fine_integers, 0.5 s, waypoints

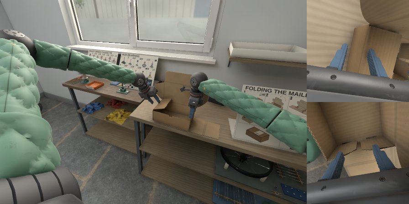R 798 250 848, 0 0 -100, 99 15 0, 62. L 765 498 855, 46 -26 -85, 15 -92 36, 44. Base. Camera 133 59 1325, 69 50 -52, 58 -81 0
79816,24952,84791,-20421,-23846,-2,6242,76548,49844,85454,27199,3351,6333,4366,0,0,0

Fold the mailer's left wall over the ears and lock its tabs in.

79837,24905,83899,-20408,-23818,79,6331,76912,46940,82848,29001,3014,6579,3425,1,-2,-2
